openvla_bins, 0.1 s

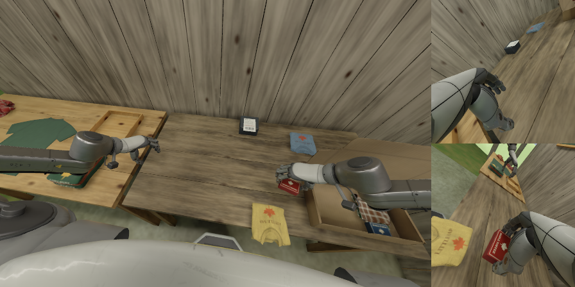R 297 162 574, 2 55 83, -88 -39 28, 67, tips 12 9 134, 25 92 135, 7 93 135, -11 89 131. L -302 57 656, 6 56 82, -64 66 -40, 68, tips 12 -9 134, 25 -93 136, 7 -94 135, -12 -94 131. Base. Head 9 52. Camera 734, 0 -62 -79

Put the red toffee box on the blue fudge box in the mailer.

129 128 128 128 128 128 129 128 129 128 128 128 128 128 128 128 128 128 128 129 128 127 128 128 128 169 128 128 128 128 128 128 128 128 128 128 128 128 121 115 128 128 128
